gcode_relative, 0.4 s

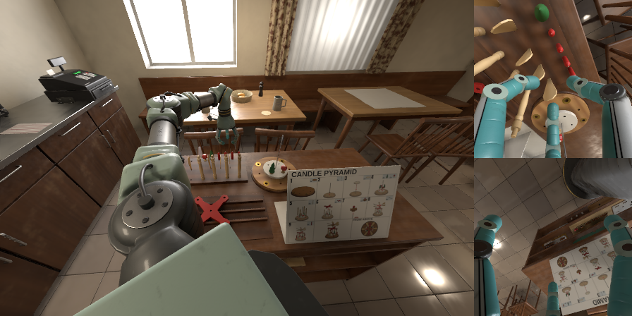R 402 -204 391, 0 0 -100, 0 100 0, 142, tips 0 -82 147, 71 41 147, -71 41 147. L 415 670 188, 6 -1 -100, 48 88 2, 44, tips 0 30 147, 26 -15 146, -26 -15 147. Base. Head 56 41. Camera 72 72 671, 42 62 -66, 83 -56 0

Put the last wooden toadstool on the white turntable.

T2 G91 G1 X-60.1 Y58.5 Z-47.3 A0.1 B-0.3 C-6.1 S43.7
